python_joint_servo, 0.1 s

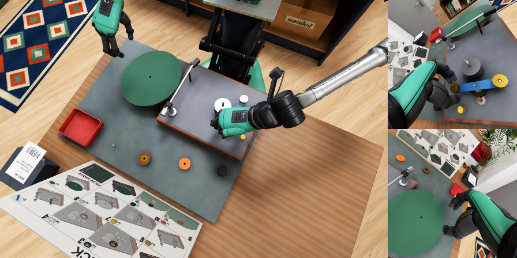R joints 103 75 -75 133 -108 86 -119, 441 -229 1050, -1 0 -100, 100 -8 -1, 48, tips 15 15 125, 24 79 126, 7 79 125, -10 40 66, -21 39 59. L joints 122 49 -124 95 -46 46 130, 525 140 944, 0 -1 -100, -27 96 -1, 33, tips 15 -23 124, 24 -70 125, 7 -71 125, -10 -40 66, -21 -39 59. Torso joints 232. Base. Camera 745 163 1588, -25 -18 -95, -40 92 -6
right.servo_j([1.794, 1.307, -1.317, 2.319, -1.892, 1.502, -2.070])
right.gripper.move(0.048)
right.move_thumb(0.015, 0.015, 0.125)
right.move_index(0.024, 0.079, 0.126)
right.move_middle(0.007, 0.079, 0.125)
right.move_ring(-0.010, 0.040, 0.066)
right.move_little(-0.021, 0.039, 0.059)
left.servo_j([2.135, 0.861, -2.161, 1.667, -0.807, 0.799, 2.266])
left.gripper.move(0.033)
left.move_thumb(0.015, -0.023, 0.124)
left.move_index(0.024, -0.070, 0.125)
left.move_middle(0.007, -0.071, 0.125)
left.move_ring(-0.010, -0.040, 0.066)
left.move_little(-0.021, -0.039, 0.059)
torso.move(0.232)
base.move(0.000, 0.000, 0.000)

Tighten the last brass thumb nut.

right.servo_j([1.795, 1.308, -1.317, 2.320, -1.892, 1.503, -2.069])
right.gripper.move(0.049)
right.move_middle(0.006, 0.080, 0.125)
left.servo_j([2.136, 0.865, -2.161, 1.673, -0.810, 0.796, 2.261])
left.gripper.move(0.032)
left.move_thumb(0.014, -0.023, 0.124)
left.move_index(0.024, -0.069, 0.125)
left.move_middle(0.007, -0.070, 0.125)
left.move_ring(-0.010, -0.041, 0.066)
left.move_little(-0.021, -0.039, 0.060)
